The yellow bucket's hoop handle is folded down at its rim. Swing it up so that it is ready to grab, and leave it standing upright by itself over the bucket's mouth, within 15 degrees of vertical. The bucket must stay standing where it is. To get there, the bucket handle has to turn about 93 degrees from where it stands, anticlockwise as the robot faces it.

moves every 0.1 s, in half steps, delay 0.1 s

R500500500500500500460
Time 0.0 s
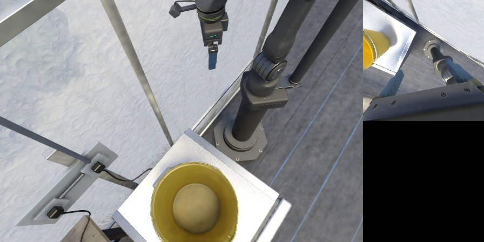C565 R508622366500600500492500600110

R493506484496500500460
R483518462491502499460
R470534436483504502460
R463548418474504501476
R461554412465504500500
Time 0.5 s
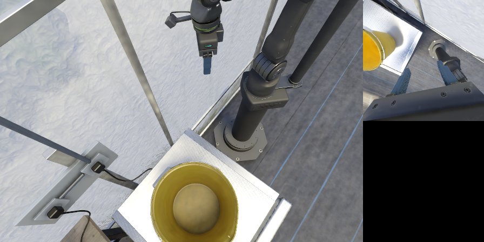C565 R504627356500600492493508599069

R460558414461506500500
R466556424460506502500
R468556428459506503500
R471552434459506503500
R471552439458508501500
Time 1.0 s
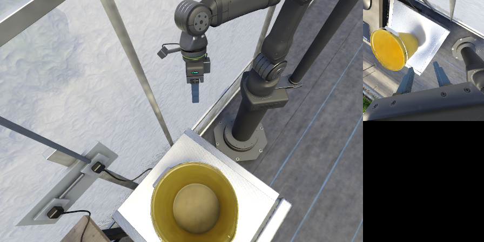C565 R495641336498591459497541591050

R473552443458508501500
R477550445459506503500
R478548447459506503500
R477548452460506502500
R478548455460506502500
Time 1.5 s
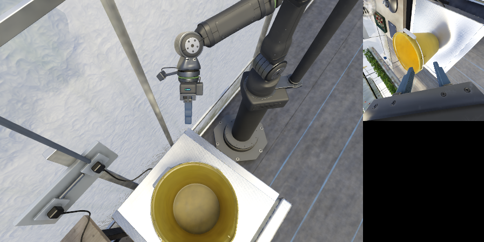C565 R488654322494571430501570571050

R479546457460506502500
R480546458458508501500
R481544461461508500500
R482544464460506502500
R482542464460506502500
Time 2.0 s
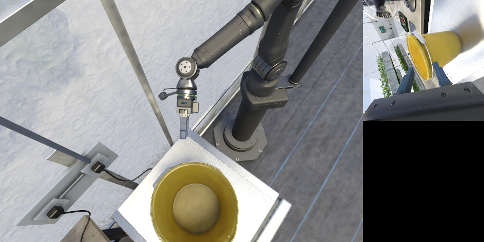C565 R483666311489543410504590543050

R481542466460506502500
R483542467460506502500
R483538469462506501500
R486534473467506501500
R489526480474506501500
